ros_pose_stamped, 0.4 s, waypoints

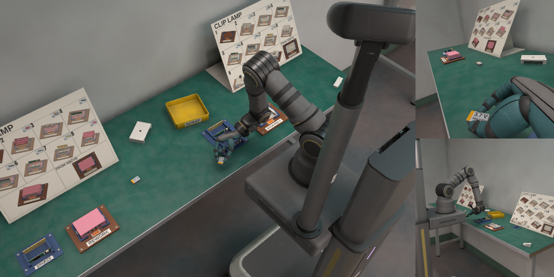R 341 138 47, -47 63 -62, 80 60 0, 6, tips 13 25 104, 13 51 105, 6 37 54. Base. Camera -339 738 1252, 50 -40 -77, -63 -77 -1
pose: {position: {x: 0.3411, y: 0.1376, z: 0.0470}, orientation: {x: -0.400, y: -0.807, z: -0.195, w: 0.389}}
gripper: {position: 0.0059}
thumb: {thumb_x: 0.0133, thumb_y: 0.0253, thumb_z: 0.1044}
index: {index_x: 0.0130, index_y: 0.0508, index_z: 0.1055}
middle: {middle_x: 0.0055, middle_y: 0.0367, middle_z: 0.0541}
base: {forward: 0.0000, left: 0.0000, turn_left: 0.000}

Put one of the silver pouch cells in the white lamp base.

pose: {position: {x: 0.3665, y: 0.0378, z: 0.0525}, orientation: {x: -0.492, y: -0.753, z: -0.240, w: 0.365}}
gripper: {position: 0.0000}
thumb: {thumb_x: 0.0142, thumb_y: 0.0360, thumb_z: 0.1010}
index: {index_x: 0.0147, index_y: 0.0390, index_z: 0.1016}
middle: {middle_x: 0.0055, middle_y: 0.0377, middle_z: 0.0525}
base: {forward: 0.0005, left: 0.0001, turn_left: -0.001}
